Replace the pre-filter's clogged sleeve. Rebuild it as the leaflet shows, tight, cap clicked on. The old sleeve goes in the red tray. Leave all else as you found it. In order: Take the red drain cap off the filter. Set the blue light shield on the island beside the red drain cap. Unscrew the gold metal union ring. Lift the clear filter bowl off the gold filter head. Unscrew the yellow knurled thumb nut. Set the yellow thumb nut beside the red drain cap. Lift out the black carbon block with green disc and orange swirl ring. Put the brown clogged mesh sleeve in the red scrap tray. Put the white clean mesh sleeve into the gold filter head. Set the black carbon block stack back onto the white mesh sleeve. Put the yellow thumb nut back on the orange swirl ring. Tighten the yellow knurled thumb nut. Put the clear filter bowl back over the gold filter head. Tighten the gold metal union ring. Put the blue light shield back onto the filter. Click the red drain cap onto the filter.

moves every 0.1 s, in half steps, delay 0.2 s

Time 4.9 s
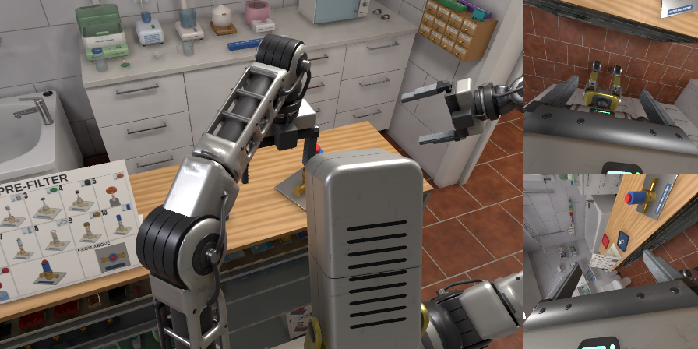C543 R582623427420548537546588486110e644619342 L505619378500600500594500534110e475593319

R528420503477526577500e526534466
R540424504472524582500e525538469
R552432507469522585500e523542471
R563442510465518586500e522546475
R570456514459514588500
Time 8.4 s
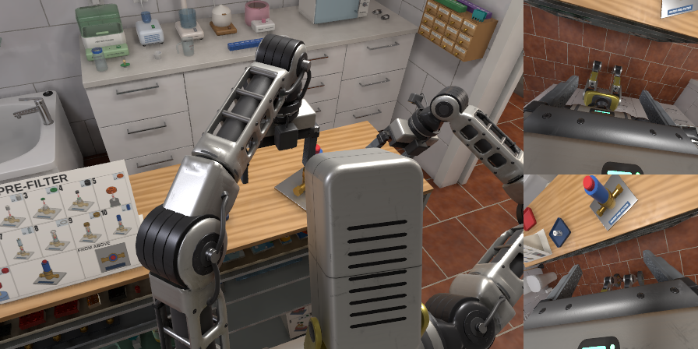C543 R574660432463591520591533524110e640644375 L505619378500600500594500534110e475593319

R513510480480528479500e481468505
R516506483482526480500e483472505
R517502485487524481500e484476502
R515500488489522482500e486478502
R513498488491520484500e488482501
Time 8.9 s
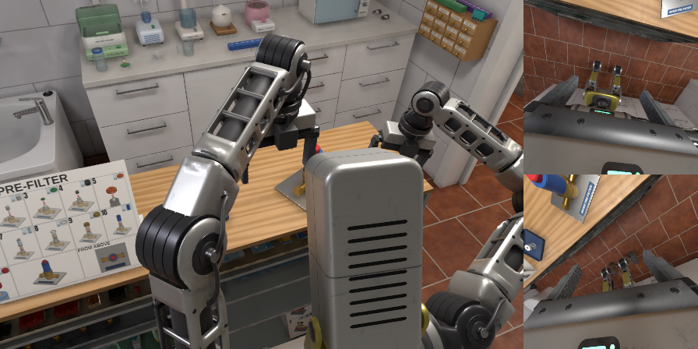C543 R578662426486599506599515492110e635636377 L505619378500600500594500534110e475593319

R512498491494516487500e491484498
R511498493495512491500
R507498496496508493500
R503498497
R502500499499502498500
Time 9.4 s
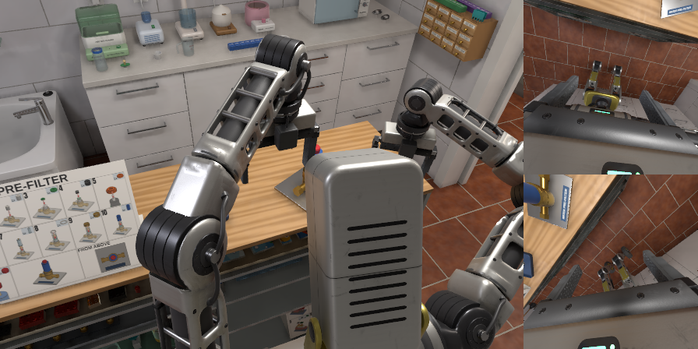C543 R581662424499600501597502476110e632631377 L505619378500600500594500534110e475593319

R502500499
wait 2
B500500501
B501500505
B501500512
B502500520
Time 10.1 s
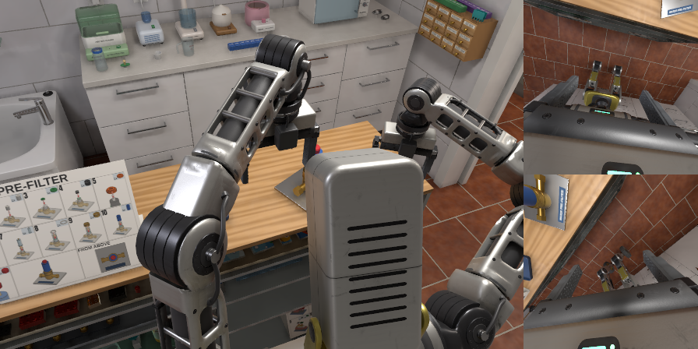C543 R581662423500600500597500475110e632630377 L505619378500600500594500534110e475593318

B503500527
R498500501 B504500534
B504500541
R498500501 B505500547
L498500499 B506500553
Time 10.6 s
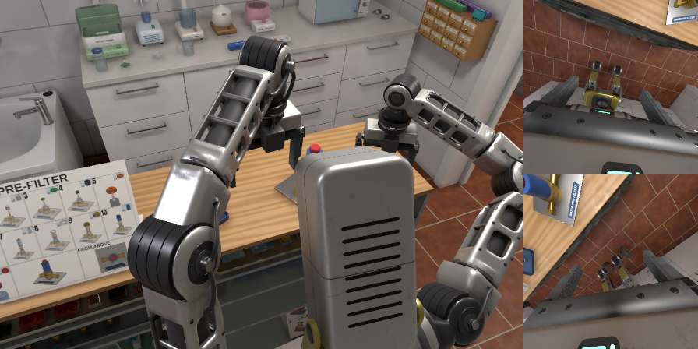C543 R570662428500600500599500483110e624630386 L498619376500600500591500542110e473593314

R498500501 B507501559
B507501564
R498500499 B507501568
B508500572
B508500575
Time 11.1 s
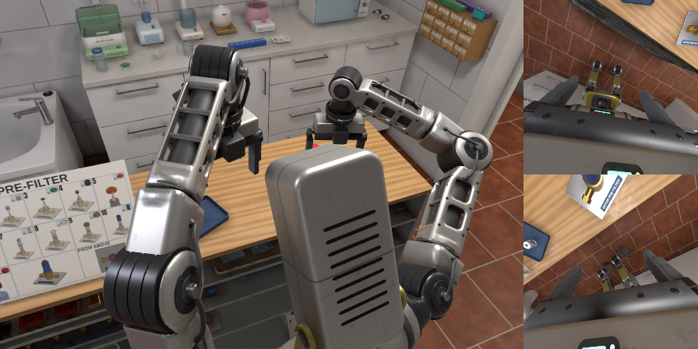C543 R540662435500600500600500504110e602630406 L481620369500600500580500560110e470593303

B509500578
B509501580
B509501581
B509501582
B509501582
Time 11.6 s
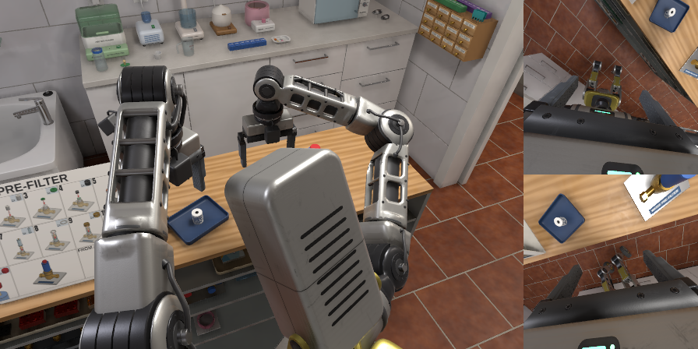C543 R498662434500600500594500533110e565630424 L460619354500600500559500581110e469593288

B509501581
B508500579
B508500577
B508501574
B508501571
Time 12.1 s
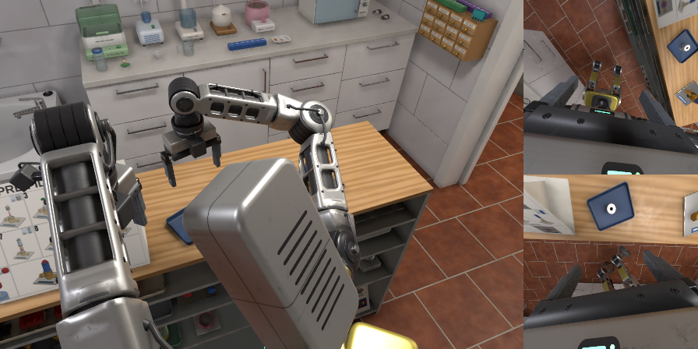C543 R455662420500600500579500561110e522630431 L444620332500600500531500595110e473593272

B507500567
B507500562
B506500556
B506501551
B505501545
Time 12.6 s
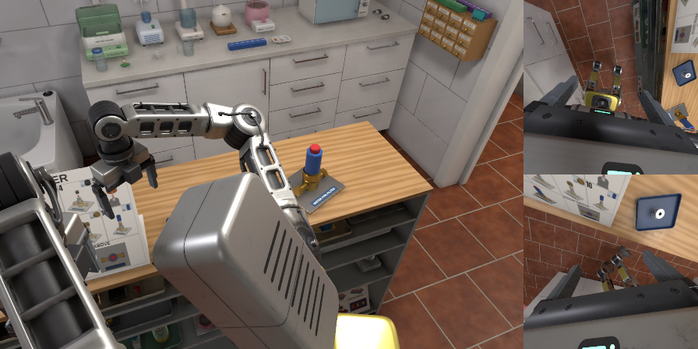C543 R424662397500600500560500580110e486630427 L437619310500600500505500600110e481593260

B504500539
B503500532
R501500504 B503500524
L501500502 B502500517
R501500502 B501500510
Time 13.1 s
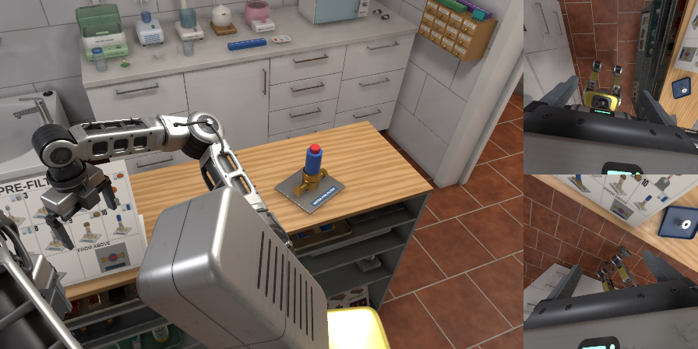C543 R408662380500600500546500589110e464630419 L436619295500600500488500599110e487593253

B503500503
B512500500
B526500500
B541500501
B551500501
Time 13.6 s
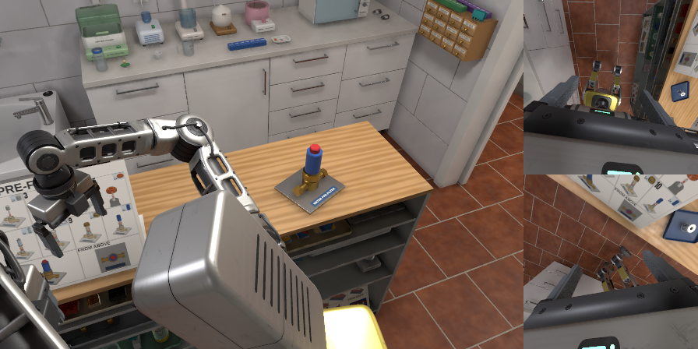C543 R404662376500600500543500590110e458630417 L434619293500600500485500599110e486593252

B555500501
R500500500 B554500501
B548500501
B538500501
B523500500
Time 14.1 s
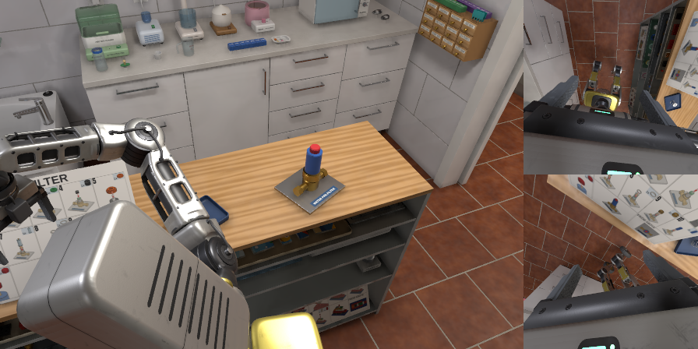C543 R376662371500600500543500590110e431630412 L407620288500600500484500599110e460593248

B508500499
B500500494
B499500486
B500500476
R499502502 L496502501 B502500466
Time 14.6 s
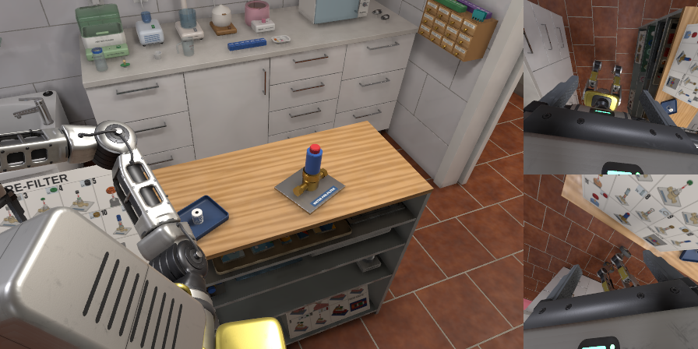C543 R366662370500600500544500590110e420630411 L396619287500600500485500599110e448593246

B503500457
B503500449
B503500442
L501500502 B503500435
B503500430
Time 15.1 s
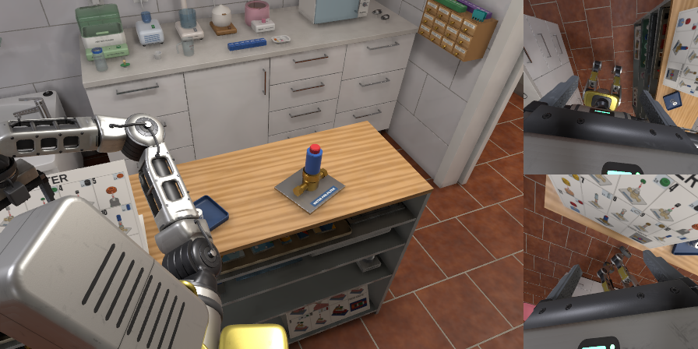C543 R376662386500600500556500583110e436631418 L394620299500600500499500600110e440593251

R502500501 B503499426
B503499424
B503500422
B503500422
B504500422
